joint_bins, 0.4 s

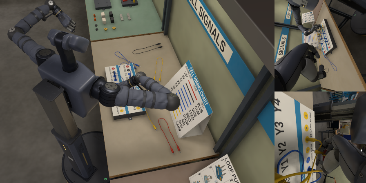R joints 69 58 -98 123 -58 57 40, 291 -90 92, 11 65 -75, -98 17 0, 0, tips 18 36 105, 19 56 108, 7 45 62, -10 43 56, -22 42 51. L joints 81 84 -71 89 -42 88 57, 458 400 291, 47 -31 -83, 51 86 -3, 13, tips 18 -28 107, 17 -67 108, 6 -43 75, -10 -40 66, -22 -39 60. Torso joints 748. Base. Camera -479 -737 1385, 52 33 -79, 54 -84 1

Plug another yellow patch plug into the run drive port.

127 127 128 126 128 128 126 0 127 123 131 127 133 132 128 128 128 128 128 128 128 128 128 128 128 128 128 128 128 128 34 128 128 128 128 128 128 128 128 128 128 128 128 128 128 128 128 128 128 128
